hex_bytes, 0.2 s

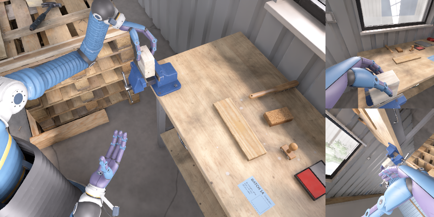R -155 756 347, 20 -88 43, 31 48 82, 116, tips 15 -27 139, 23 111 142, 6 111 142, -11 112 137. L -76 781 773, 28 77 -57, -90 0 -44, 46, tips 15 -14 146, 22 -75 142, 6 -76 143, -11 -76 138. Camera 1876, 0 84 54, 100 0 0

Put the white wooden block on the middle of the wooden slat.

8008008008008008000008008008008008008008008008008008008009098026B6800800800B9B800800800800800800800800800800800800
